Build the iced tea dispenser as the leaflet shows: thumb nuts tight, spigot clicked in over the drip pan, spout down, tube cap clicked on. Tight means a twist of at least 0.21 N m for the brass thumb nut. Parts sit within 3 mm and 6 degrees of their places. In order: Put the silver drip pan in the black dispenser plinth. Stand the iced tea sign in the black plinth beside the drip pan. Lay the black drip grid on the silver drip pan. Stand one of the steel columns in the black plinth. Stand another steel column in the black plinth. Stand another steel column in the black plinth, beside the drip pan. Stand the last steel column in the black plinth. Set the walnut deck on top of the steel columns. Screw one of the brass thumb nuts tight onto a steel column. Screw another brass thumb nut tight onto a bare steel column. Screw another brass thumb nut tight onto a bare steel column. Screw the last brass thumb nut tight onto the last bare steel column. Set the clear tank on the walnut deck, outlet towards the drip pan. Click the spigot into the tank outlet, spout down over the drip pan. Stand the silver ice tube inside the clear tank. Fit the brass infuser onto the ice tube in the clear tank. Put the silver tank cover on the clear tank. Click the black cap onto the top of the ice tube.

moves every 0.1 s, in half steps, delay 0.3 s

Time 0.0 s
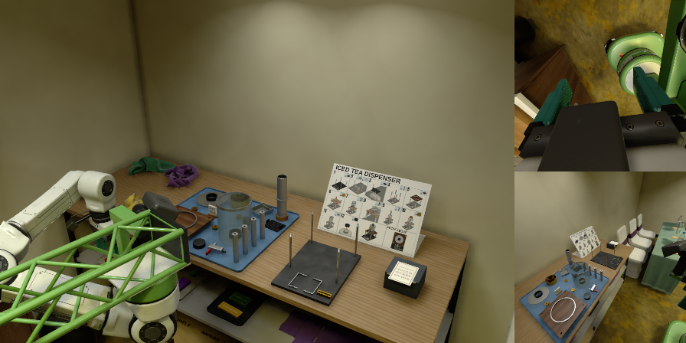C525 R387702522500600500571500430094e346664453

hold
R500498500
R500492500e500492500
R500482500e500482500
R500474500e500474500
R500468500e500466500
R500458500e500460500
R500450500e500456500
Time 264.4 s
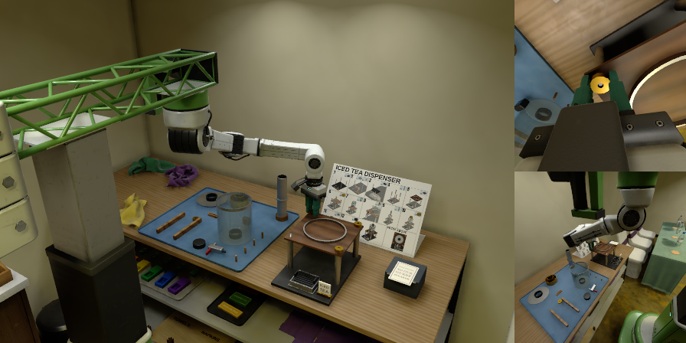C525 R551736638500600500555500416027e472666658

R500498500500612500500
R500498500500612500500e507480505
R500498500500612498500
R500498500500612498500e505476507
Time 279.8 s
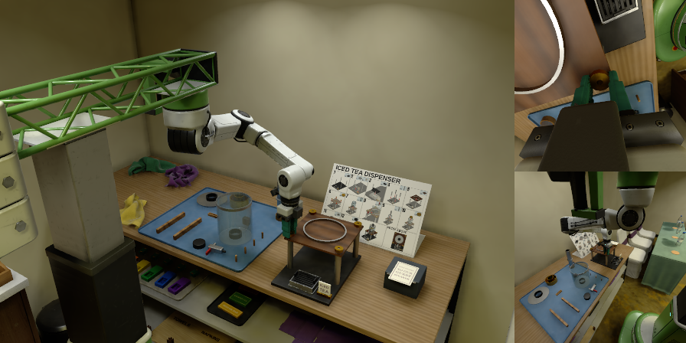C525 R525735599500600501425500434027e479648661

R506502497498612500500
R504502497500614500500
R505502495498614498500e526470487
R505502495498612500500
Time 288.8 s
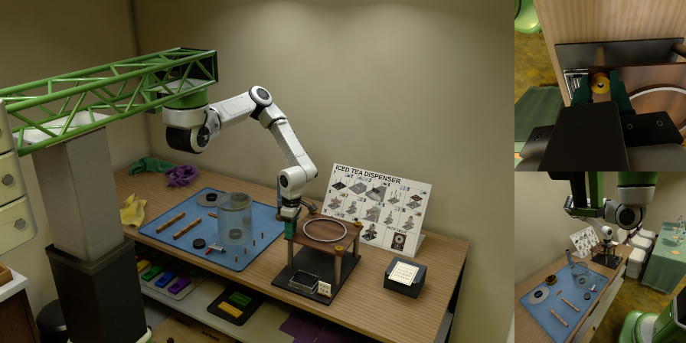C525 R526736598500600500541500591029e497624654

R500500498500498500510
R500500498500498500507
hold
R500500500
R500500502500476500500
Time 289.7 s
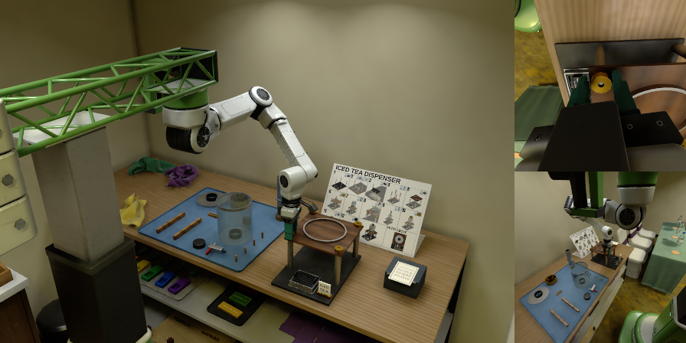C525 R526736598500600500536500593036e496625654

R500500500500394500500
R500500500500394500500e478530511
R500500500500394500500
R500500500502394500500e481532508
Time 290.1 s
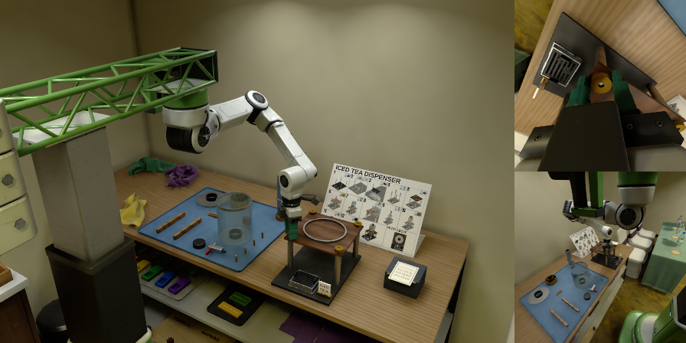C525 R526736598500600500467500594036e492630657

R498500500502394500500
R500498500500394500500e481532504
R500500500500394500500
R500500500500394500500
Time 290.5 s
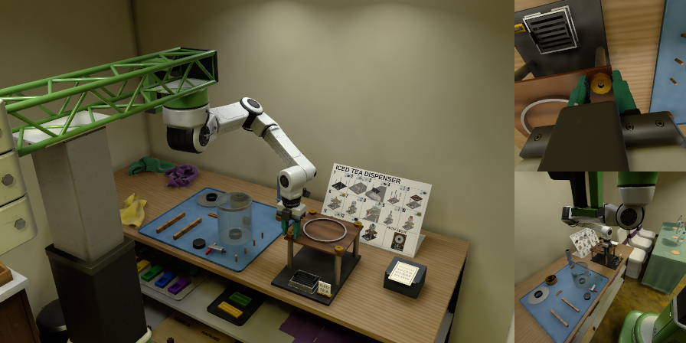C525 R526736598500600500407500536036e486639660

R500500498500394500500e477538503
R500500500500394500500
R500500498500394500500
R498500500500394500500e474542499
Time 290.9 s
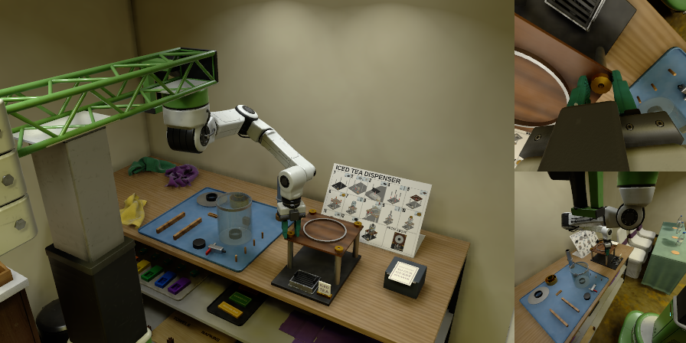C525 R526736598500600500404500471036e483644660

R498500500500394500500
R500498500500394502500
R500500500500394502500e477546491
R500500500502394500500
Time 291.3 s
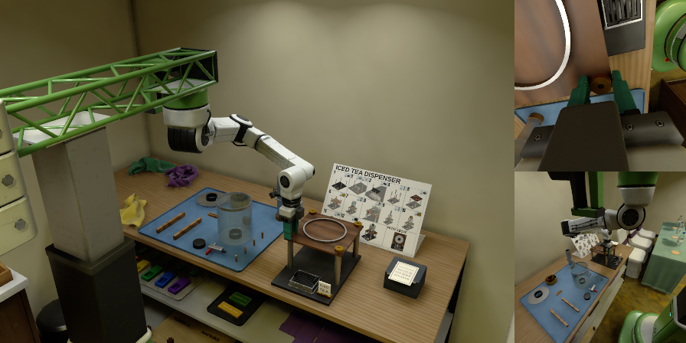C525 R526736598500600500460500408036e476655660

R500500500502394500500
R498500498500394500500e474550485
R500500500500394500500
R500498500500394500500
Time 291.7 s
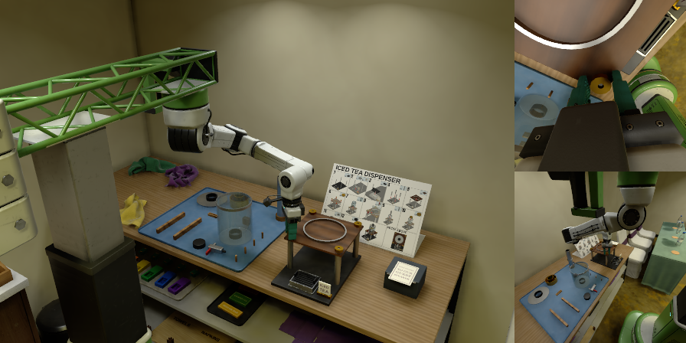C525 R526736598500600500525500403036e472663659

R500500500500394500500e473552477
R500500498500400500500
R500500500500414500500
R500500500500438500500
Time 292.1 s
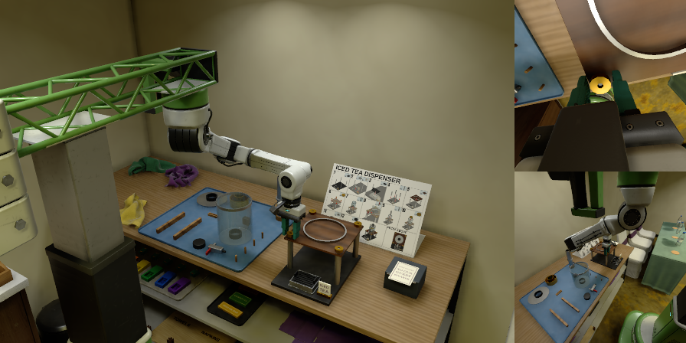C525 R526736598500600500585500448036e466674655

R500500500502470500500e497510492
hold
hold
R500500500500500500464
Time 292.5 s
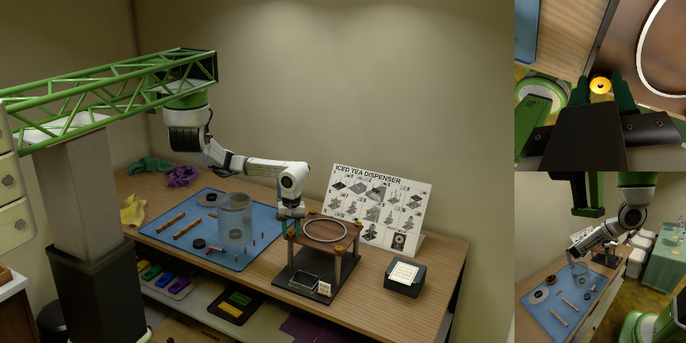C525 R526736598500600499600500507036e461683650

hold
hold
hold
hold
R500498498
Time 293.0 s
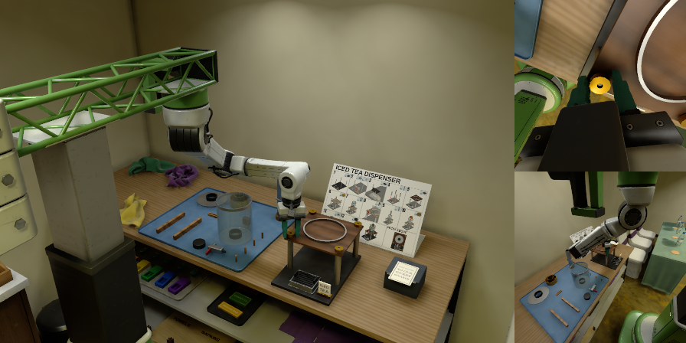C525 R526736598500600500599500510036e462683650

hold
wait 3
R500498500500544500500
R500498500498586500500e521454527
R500498498498604500500
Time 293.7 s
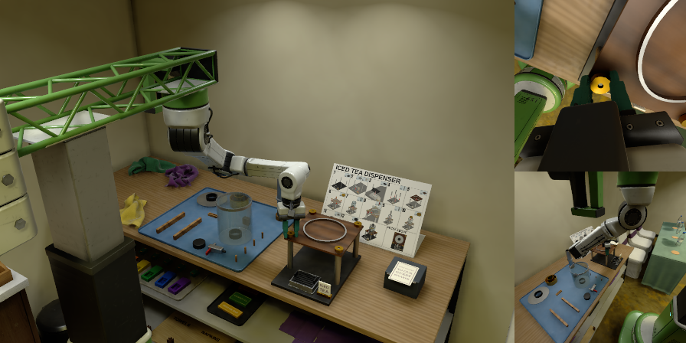C525 R526736598500600500599500510029e462683650

R500498498500604500500e529444528
R500498498500606498500
R500498500500606498500
R500498500500606500500e530446518
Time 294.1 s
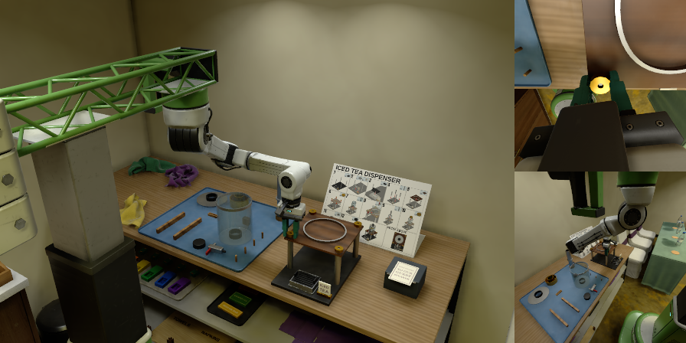C525 R526736598500600500589500454029e465676654

R500498498500606500500
R502498498500606500500e531448512
R502498498500606500500
R502498498500606500500e527452507
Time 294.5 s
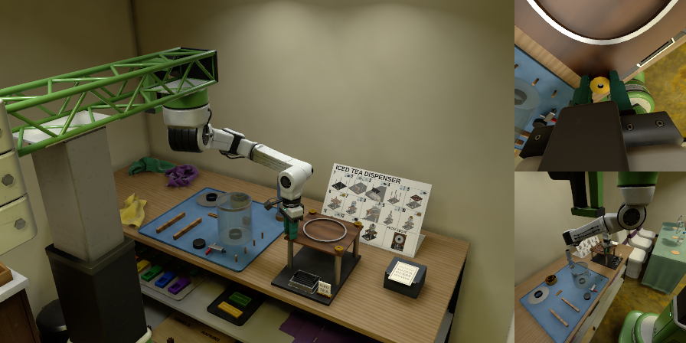C525 R526736598500600500524500403029e472662659

R500498498500606498500
R500498498500606498500e528454501
R500498498500606500500
R500498498500606500500
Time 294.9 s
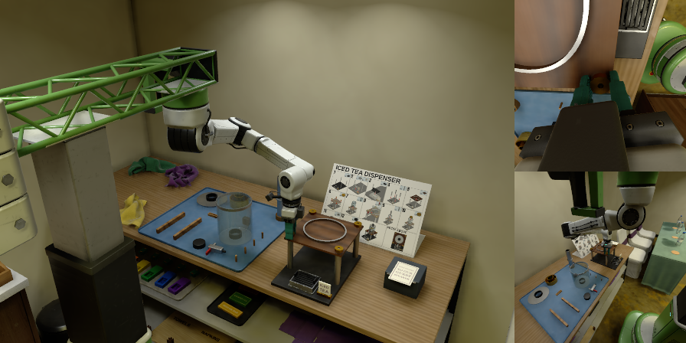C525 R526736598500600500450500413029e478653660

R502498498500606500500e527458497
R500498498500606500500
R500498498498606500500e523462495
R500498498498604500500
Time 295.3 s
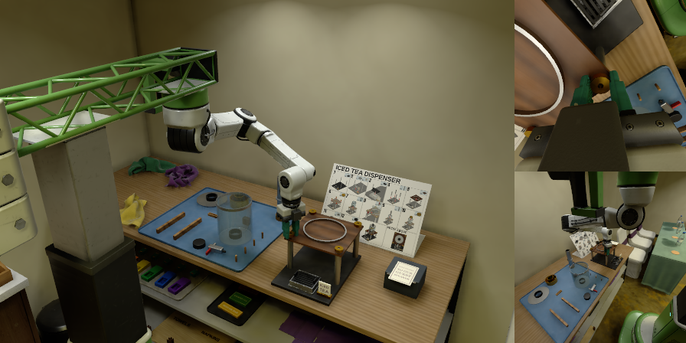C525 R526736598500600501404500472029e483644660

R500498498500604500500e528462489
R500498498500606500500
R500498498500606500500
R500498498500606500500e522470489
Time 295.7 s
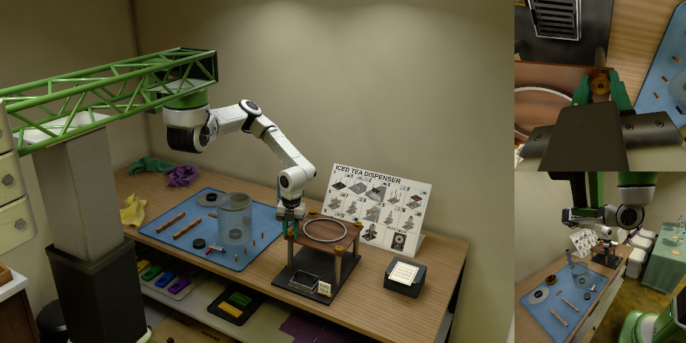C525 R526736598500600500407500537029e487638659

R500498498500606500500
R500498498498606500500e522466489
R500498498498604500500
R500498498500594500500
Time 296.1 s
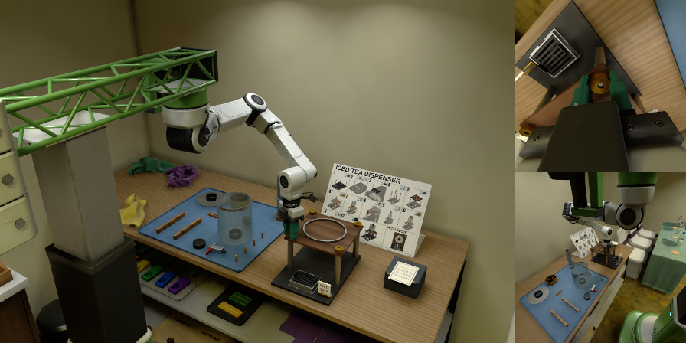C525 R526736598500600500458500591029e492631657

R500498498500578500500
R500498498500546500500
Re504494497
hold
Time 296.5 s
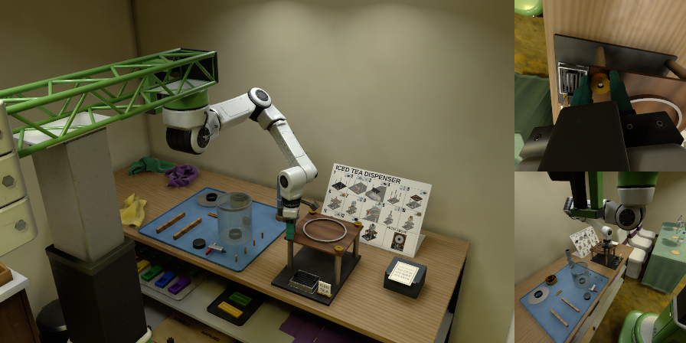C525 R526736598500600500527500596029e496626655

hold
R500498498500500500510
R500498498500500500507
hold
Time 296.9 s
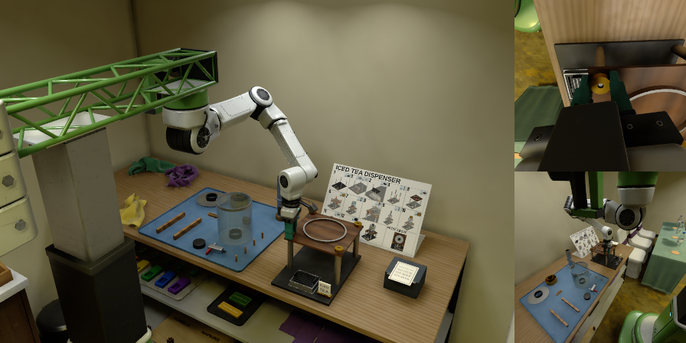C525 R526736598500600500540500592029e497624654

hold
hold
R500500502500498500500
R500500502500492500500
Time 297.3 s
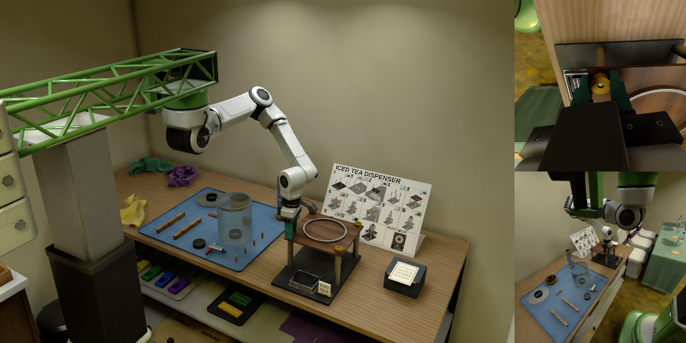C525 R526736598500600500540500592032e497624654

R500500500500454500500
R500500500500414500500e484520512
R500500500500392500500
R500500502500388500500e480522514
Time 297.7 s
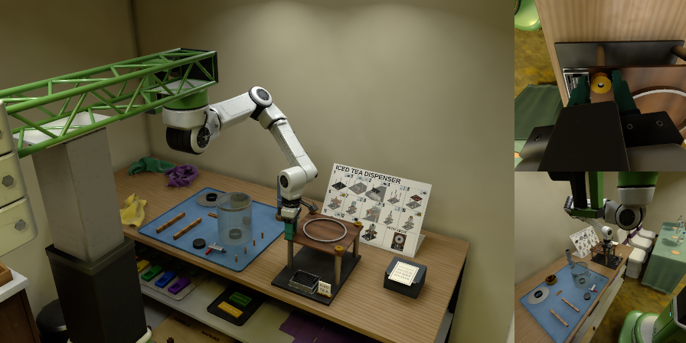C525 R526736598500600500535500594036e497624654

R500500500500388500500
R500498500502388500500
R500498498502388500500
R500500500500388500500e477536509
